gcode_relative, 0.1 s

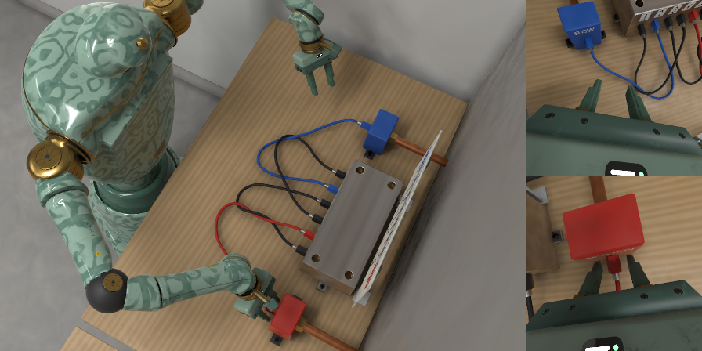R 631 -243 878, 48 0 -88, 0 -100 0, 44. L 484 346 991, 46 -27 -85, -50 -86 0, 44. Base. Camera 708 -504 2415, -16 35 -92, 88 47 2

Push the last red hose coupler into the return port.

T1 G91 G1 X-7.6 Y-0.3 Z11.4
